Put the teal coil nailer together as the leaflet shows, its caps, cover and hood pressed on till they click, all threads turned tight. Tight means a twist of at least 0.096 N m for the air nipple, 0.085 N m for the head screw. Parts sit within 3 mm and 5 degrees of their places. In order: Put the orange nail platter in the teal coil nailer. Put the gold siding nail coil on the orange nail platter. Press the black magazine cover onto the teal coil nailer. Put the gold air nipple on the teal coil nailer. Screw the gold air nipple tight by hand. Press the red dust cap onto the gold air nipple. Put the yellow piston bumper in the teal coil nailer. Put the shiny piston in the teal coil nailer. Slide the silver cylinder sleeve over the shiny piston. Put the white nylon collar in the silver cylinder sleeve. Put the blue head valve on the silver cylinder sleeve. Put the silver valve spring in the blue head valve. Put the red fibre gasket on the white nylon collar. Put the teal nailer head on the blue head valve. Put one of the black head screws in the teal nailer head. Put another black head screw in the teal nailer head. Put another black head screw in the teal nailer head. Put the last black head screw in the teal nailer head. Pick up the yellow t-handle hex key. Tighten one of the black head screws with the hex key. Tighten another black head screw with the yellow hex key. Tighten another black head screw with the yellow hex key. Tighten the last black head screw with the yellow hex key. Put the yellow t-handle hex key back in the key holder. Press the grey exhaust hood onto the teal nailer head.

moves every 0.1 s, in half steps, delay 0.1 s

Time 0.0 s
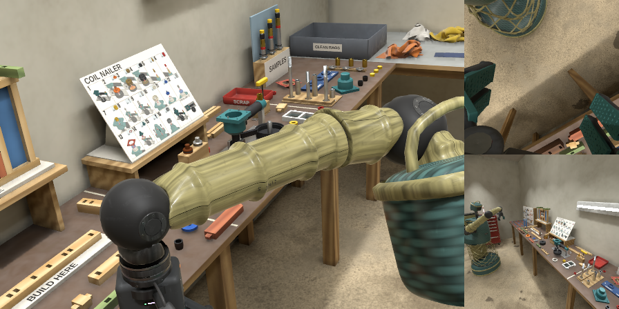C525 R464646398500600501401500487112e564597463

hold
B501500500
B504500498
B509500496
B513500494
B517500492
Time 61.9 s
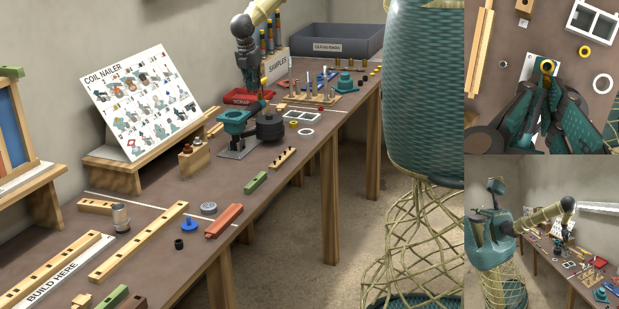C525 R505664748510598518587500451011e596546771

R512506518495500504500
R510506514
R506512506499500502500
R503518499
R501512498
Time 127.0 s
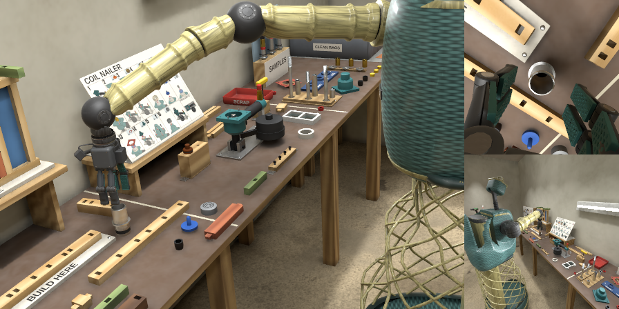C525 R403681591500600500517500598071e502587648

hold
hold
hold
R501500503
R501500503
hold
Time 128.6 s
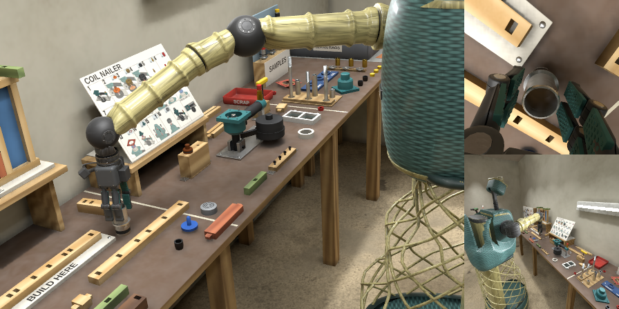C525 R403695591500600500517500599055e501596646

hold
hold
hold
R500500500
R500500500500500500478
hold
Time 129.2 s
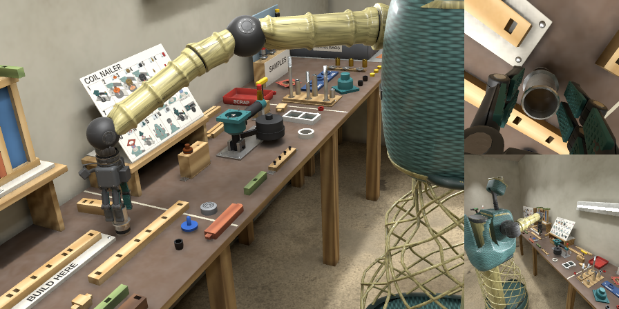C525 R403695591500600500517500599055e501596647

hold
hold
R500494500
R500470500
R502438501
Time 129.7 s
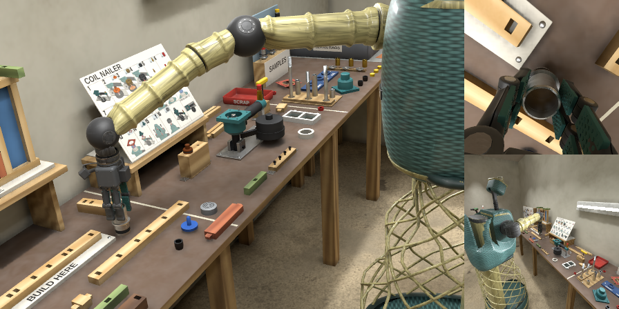C525 R403694591500600500517500599040e501596647

R508412510
R516404523
R533420551e512406565
R550446577e518406589
R560466590e525414600
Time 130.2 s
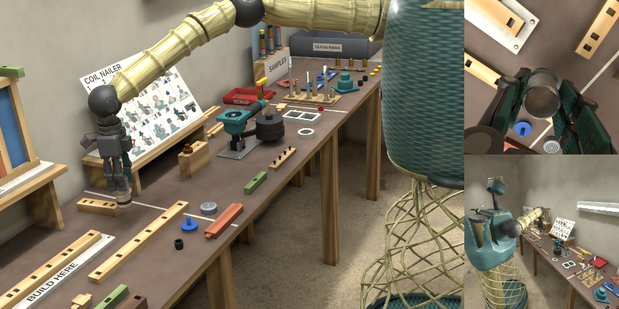C525 R408674598499600501517500599040e503577656

R564474595499500497500e527426600
R564478595
R565478594
R565478594
R564478595
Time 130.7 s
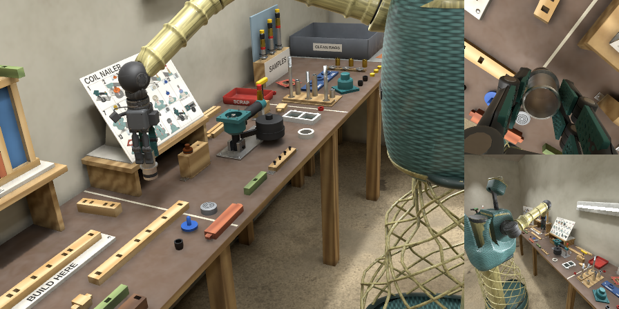C525 R424667623499600500517500599040e511557682

R564478595
R562478594e551452579
R562478594e554456577
R564478595e558462579
R564478595e561466579
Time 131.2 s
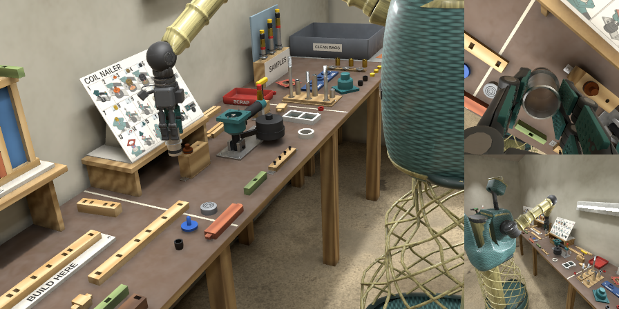C525 R441661648499600500517500599040e525543705

R562478594
R563478593
R564478595
R564478595
R564478595
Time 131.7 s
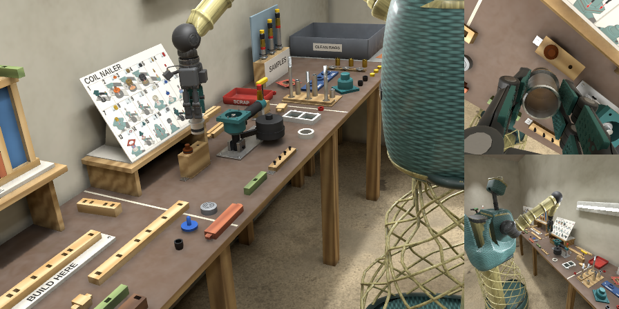C525 R458655673499600500517500599040e542535726

R562478594
R562478594
R563478593
R562482594e586496562
R562494591501498498500e580502556
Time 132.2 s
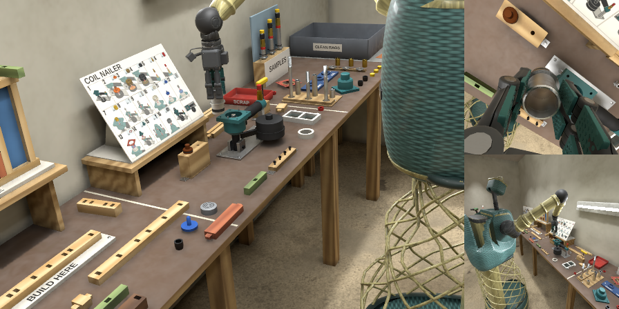C525 R475649698499600500517500599040e564532746

R557510584
R539532557
R517544528
R504532508
hold
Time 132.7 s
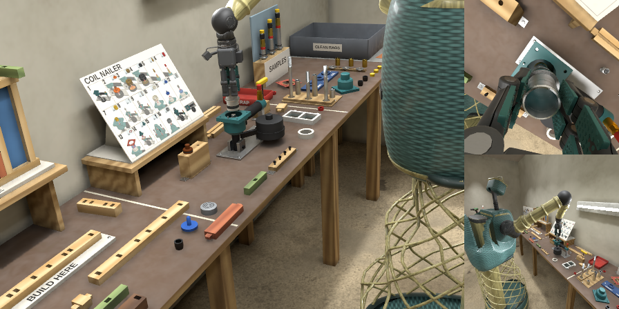C525 R485656713500600500516500599040e578536757

R503498499
hold
R498502499
R498508496
R497516493
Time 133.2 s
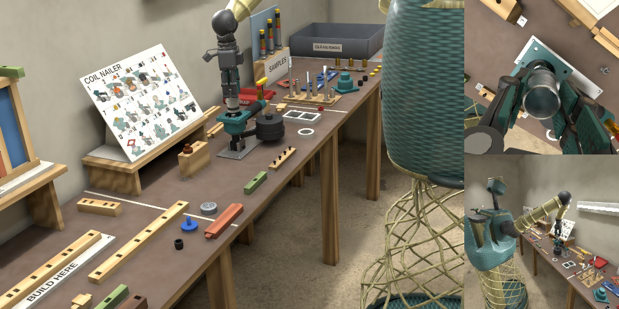C525 R485656713500600500516500599040e578536758

R499524494
R499530497
R500528500
R501522498
R501512498
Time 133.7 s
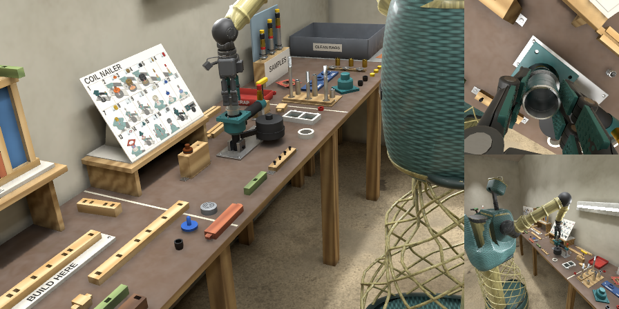C525 R485663713500600500516500599040e574538757

hold
hold
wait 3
R499498497
hold
hold
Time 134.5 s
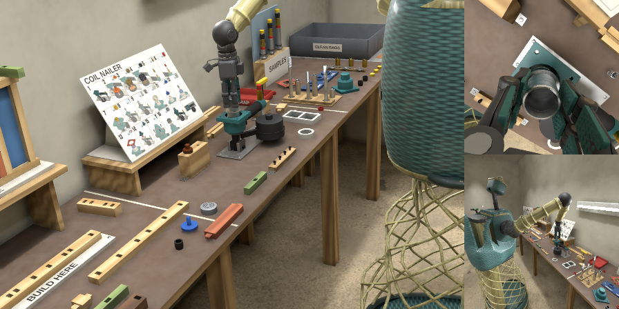C525 R485665712500600500516500599040e573539757

R501498498
hold
R501500498
R501514498
R500530500
R500534500
R500526500
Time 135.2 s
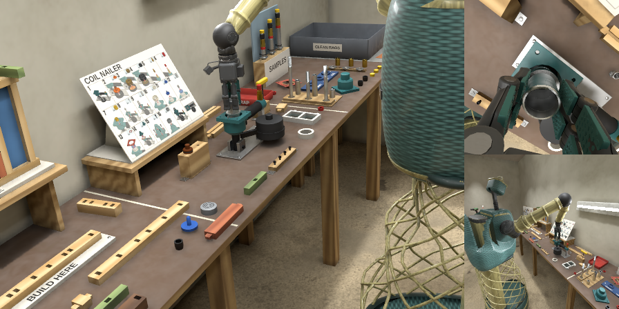C525 R485668712500600500516500599040e572540757

R501512498
hold
hold
hold
R500500500500500500516
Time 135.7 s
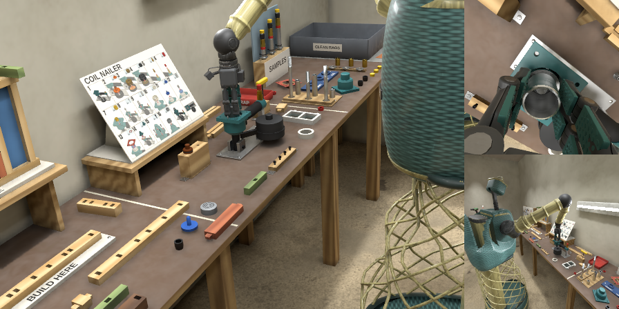C525 R485671712500600500516500599040e570542757

hold
hold
hold
hold
hold
R499472497
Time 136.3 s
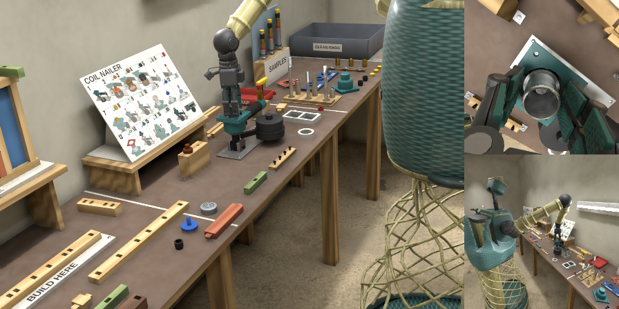C525 R485671712500600500516500599056e570542757

R507446497
R536444493
R569464491
R590496498
R598524508501502498533
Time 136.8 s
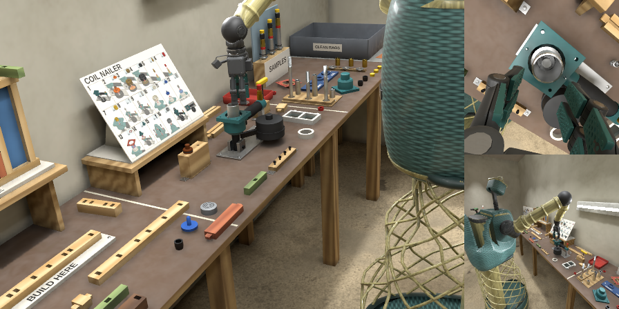C525 R494661711499600500516500599056e580537759

R600538519
R598538527
R598538534
R596538540
R592538542
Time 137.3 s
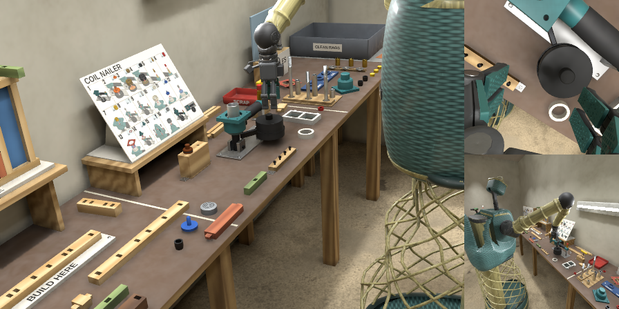C525 R521672718500600500517500599089e599540768

R590538545
R586542548500500500500
R582550547
R567568540501502498500
R549580530
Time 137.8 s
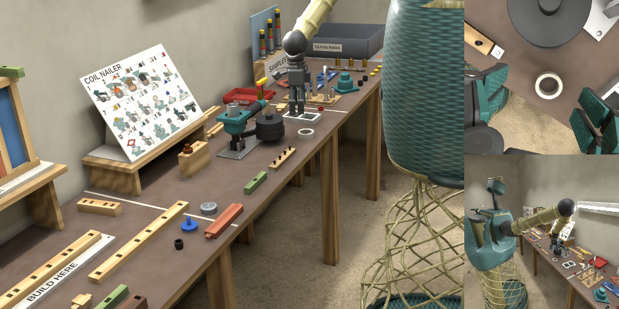C525 R544684730499600499517501599089e623549777

R527576518
R512558508e491544518
R504530501e495530511
Re498510503
hold
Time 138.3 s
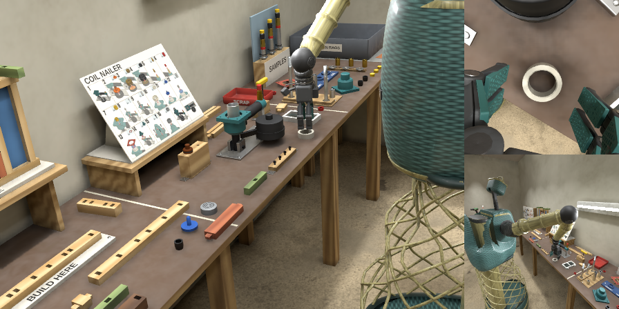C525 R549699733500600500517500598089e623559782

hold
R498520499500500500480
R497538501
R497542501
R498532499
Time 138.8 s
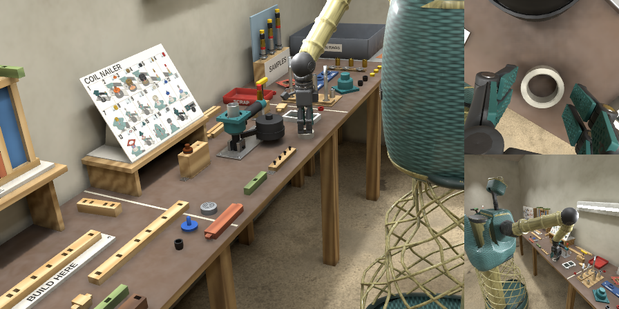C525 R549704733500600500517500598069e621563783

R499518497
R501508498
hold
hold
hold
R501500498500500500482
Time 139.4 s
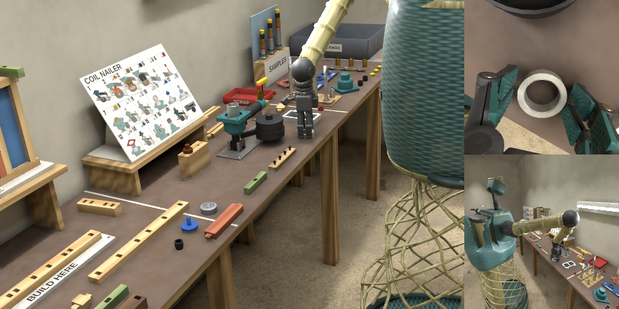C525 R549708733500600500517500598069e619567784

hold
hold
R498498499
R498484499
R498458499500498500500
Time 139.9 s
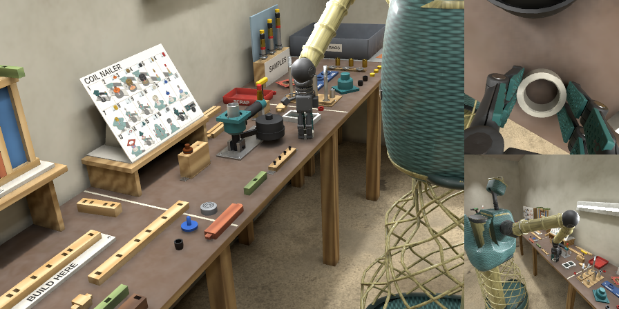C525 R549708733500600500517500598056e619567784

R494430498500496500500e518446483
R487410498500490500500e523432477
R476402496500486500500e516432472
R463402494501482498500e509440475
R451408494501480498500
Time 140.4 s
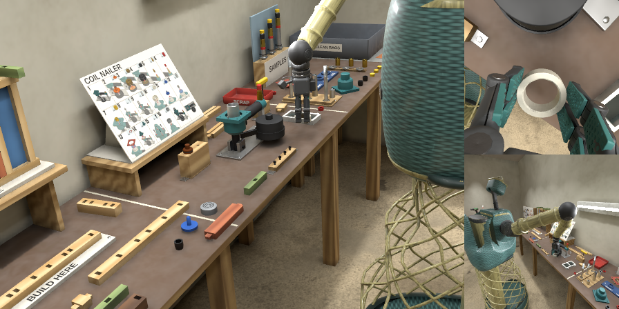C525 R547692733499600500512500599056e624552779

R438416492498478499500
R426428489498480499500
R416438485500480500500
R410446481500480500500
R406454476499482502500
